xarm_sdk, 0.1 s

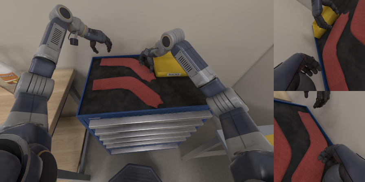R 630 20 255, 3 3 -100, 74 67 4, 63, tips 15 8 124, 21 86 126, 4 86 125, -12 87 122, -27 87 110. L 684 281 307, 32 7 -95, -35 93 -5, 50, tips 15 -14 124, 21 -79 125, 4 -80 126, -12 -80 122, -27 -82 109. Base. Head 7 50. Camera 112 11 659, 64 8 -77, 12 -99 0
right.set_servo_cartesian([629.6, 20.4, 255.0, 177.9, -0.1, 132.5])
right.set_gripper_position(557)
right.move_thumb(14.8, 7.9, 124.4)
right.move_index(21.0, 85.8, 125.7)
right.move_middle(4.1, 86.0, 125.3)
right.move_ring(-12.4, 86.8, 121.7)
right.move_little(-27.0, 86.6, 110.0)
left.set_servo_cartesian([684.0, 280.8, 307.2, -177.2, 18.7, -158.4])
left.set_gripper_position(447)
left.move_thumb(15.1, -14.0, 124.0)
left.move_index(20.9, -79.4, 125.2)
left.move_middle(4.1, -79.6, 125.5)
left.move_ring(-12.4, -80.3, 121.6)
left.move_little(-27.3, -82.3, 109.2)
base.move(0.0, 0.0, 0.0)
head.move(6.9, 50.0)

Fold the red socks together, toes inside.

right.set_servo_cartesian([629.4, 20.4, 255.0, 177.9, -0.1, 132.5])
right.set_gripper_position(562)
right.move_thumb(15.2, 7.3, 124.5)
right.move_index(20.9, 86.0, 125.7)
right.move_middle(4.1, 85.8, 125.3)
right.move_ring(-12.4, 87.4, 121.7)
right.move_little(-27.5, 88.5, 109.4)
left.set_servo_cartesian([701.6, 282.1, 284.7, -177.6, 20.0, -162.6])
left.set_gripper_position(452)
left.move_thumb(14.9, -13.5, 123.9)
left.move_index(20.9, -79.9, 125.7)
left.move_middle(4.1, -79.6, 125.6)
left.move_ring(-12.4, -80.1, 121.6)
base.move(-0.1, -0.1, 0.0)
